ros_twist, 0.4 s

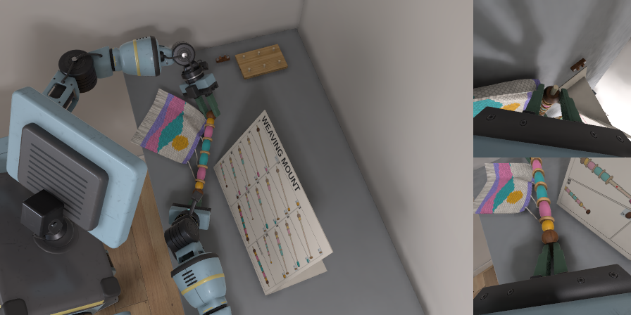R 486 67 18, 40 60 -69, 84 -54 3, 8. L 638 309 57, 14 -72 -68, 60 -49 63, 31. Base. Camera 337 -451 1440, 20 38 -90, 91 -41 3

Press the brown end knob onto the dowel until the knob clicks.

right_twist: {linear: {x: 0.000, y: 0.000, z: 0.000}, angular: {x: 0.00, y: 0.00, z: 0.00}}
right_gripper: {position: 0.000}
left_twist: {linear: {x: 0.003, y: 0.002, z: -0.001}, angular: {x: 0.00, y: 0.00, z: 0.02}}
left_gripper: {position: 0.045}
cmd_vel: {linear: {x: 0.000, y: 0.000}, angular: {z: 0.000}}
